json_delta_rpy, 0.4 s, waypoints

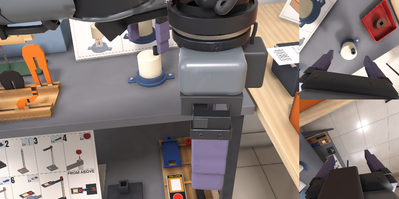R 518 -129 179, 0 0 -100, 0 -100 0, 94. L 400 267 108, 1 0 -100, 75 -66 1, 94. Base. Camera 503 -359 409, -14 79 -60, 99 12 -8

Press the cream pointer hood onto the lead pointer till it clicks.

{"right": {"position": {"x": 0.1, "y": 0.0, "z": 0.0}}, "left": {"position": {"x": 0.0, "y": -0.3, "z": 47.1}, "rotation": {"roll": 0.1, "pitch": 0.4, "yaw": 0.0}}}
